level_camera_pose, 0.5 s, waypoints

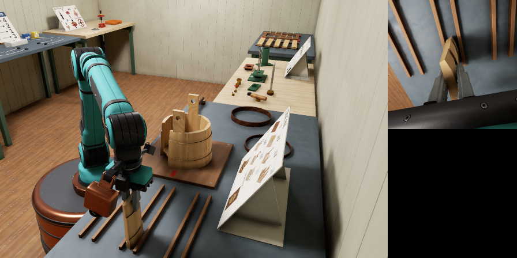R -154 563 656, 0 100 0, 95 0 -31, 16. Base. Camera 1489, 1 45 89, 100 -2 0
R462641414500600500595500469016 B500500500

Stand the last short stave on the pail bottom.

R461628421500600500600500494000
